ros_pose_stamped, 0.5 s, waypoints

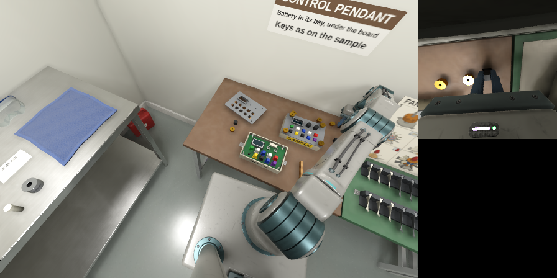R 693 -337 22, 0 0 -100, -13 -99 0, 15. Base. Camera -15 171 785, 45 16 -88, 33 -94 0
pose: {position: {x: 0.6929, y: -0.3371, z: 0.0222}, orientation: {x: 0.998, y: -0.067, z: 0.000, w: 0.002}}
gripper: {position: 0.0153}
base: {forward: 0.0000, left: 0.0000, turn_left: 0.000}

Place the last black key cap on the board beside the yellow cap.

pose: {position: {x: 0.6590, y: -0.2928, z: 0.0900}, orientation: {x: 0.998, y: -0.068, z: 0.002, w: 0.002}}
gripper: {position: 0.0113}
